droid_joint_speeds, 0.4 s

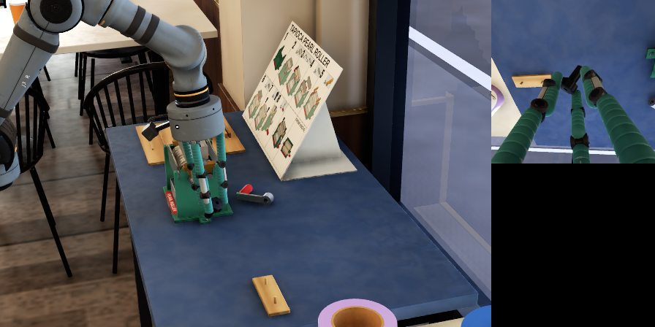R joints 46 -44 26 100 -23 57 -49, 565 -155 143, 9 -10 -99, -59 80 -14, 33. Torso joints 723. Base. Camera 317 -1519 880, 21 88 -43, 97 -24 -4

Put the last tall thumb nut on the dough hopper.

[-0.23, -0.78, -0.60, 0.94, -1.30, -0.60, 1.37, 0.78, 0.000, 0.000, 0.000, 0.000]
